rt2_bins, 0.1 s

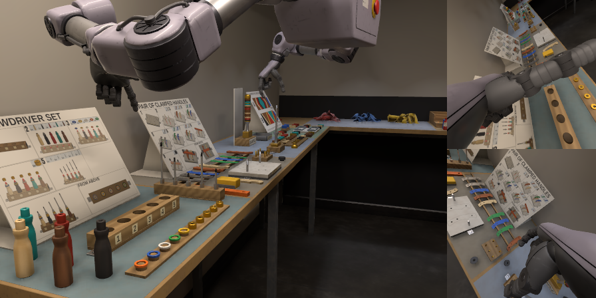R 439 -609 1138, -22 -17 -96, 81 51 -27, 53, tips 15 -2 124, 24 89 125, 5 43 75, -11 40 66, -27 37 60. L 390 329 1117, -8 15 -99, -49 85 17, 74, tips 123 -3 33, 30 -143 97, 5 -41 64, -11 -38 59, -27 -36 55. Base. Camera -302 959 1196, 53 -83 -18, -84 -54 0

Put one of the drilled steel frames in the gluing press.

0 125 143 118 124 133 137 151 128 132 124 128 125 124 128 128 128 128 128 128 128 128 128 128 128 128 128 128 128 59 128 128 128 128 128 128 128 128 128 128 128 128 128 128 128 128 128 128
